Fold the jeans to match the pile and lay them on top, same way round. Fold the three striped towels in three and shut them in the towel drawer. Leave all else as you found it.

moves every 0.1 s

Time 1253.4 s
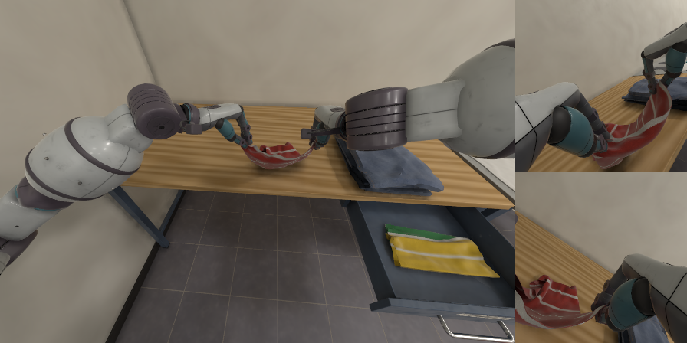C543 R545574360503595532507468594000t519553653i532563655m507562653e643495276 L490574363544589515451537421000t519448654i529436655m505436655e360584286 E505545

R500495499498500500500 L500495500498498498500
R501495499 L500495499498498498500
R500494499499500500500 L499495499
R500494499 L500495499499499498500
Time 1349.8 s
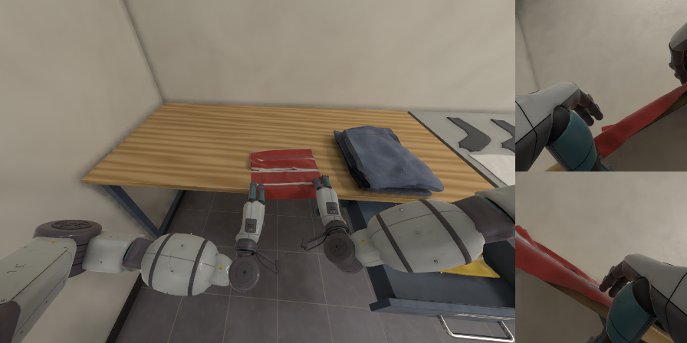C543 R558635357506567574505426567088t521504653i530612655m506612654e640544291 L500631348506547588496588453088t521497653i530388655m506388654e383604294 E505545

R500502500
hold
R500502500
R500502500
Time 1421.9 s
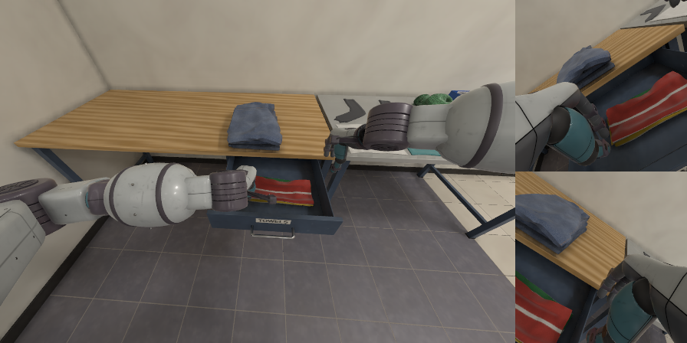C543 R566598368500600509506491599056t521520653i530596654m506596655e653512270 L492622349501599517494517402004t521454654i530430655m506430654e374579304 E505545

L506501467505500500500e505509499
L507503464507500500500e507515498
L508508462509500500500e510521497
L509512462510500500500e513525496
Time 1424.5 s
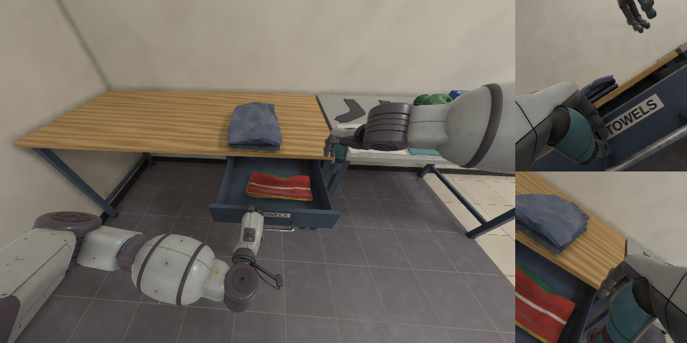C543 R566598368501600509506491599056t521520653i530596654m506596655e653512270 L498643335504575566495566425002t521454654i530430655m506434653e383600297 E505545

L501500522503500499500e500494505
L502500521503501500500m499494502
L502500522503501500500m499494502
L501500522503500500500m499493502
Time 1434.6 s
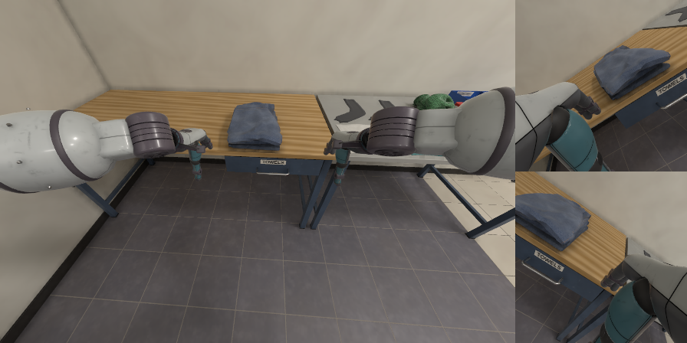C543 R565598363500600509506491599119t521486652i530625655m506630654e654512267 L451599370502598518494518402119t522514652i530372654m506370655e344543281 E505545

hold
hold
hold
hold
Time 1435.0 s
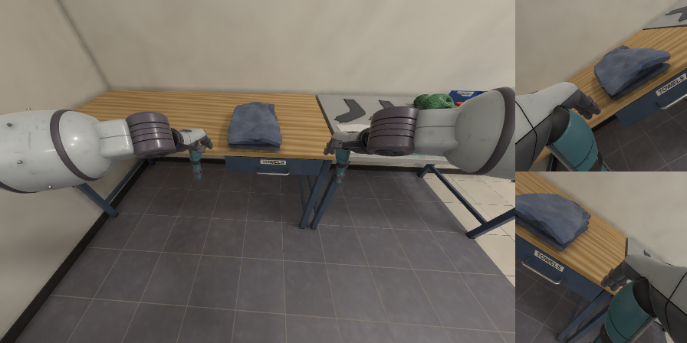C543 R565598363500600509506491599119t521486652i530625655m506630654e654512267 L451599370502598518494518402119t522514652i530372654m506370655e344543281 E505545

hold
hold
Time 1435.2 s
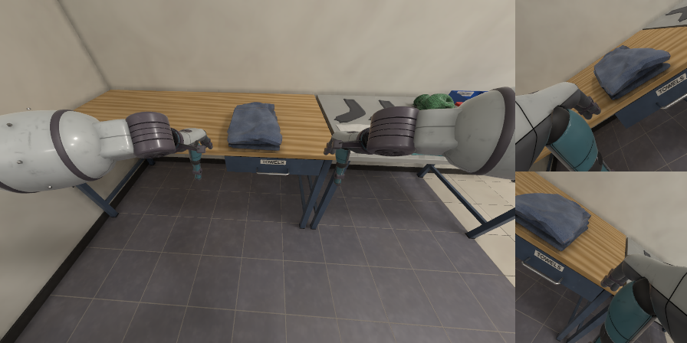C543 R565598363500600509506491599119t521486652i530625655m506630654e654512267 L451599370502598518494518402119t522514652i530372654m506370655e344543281 E505545

hold
hold
hold
hold
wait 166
done
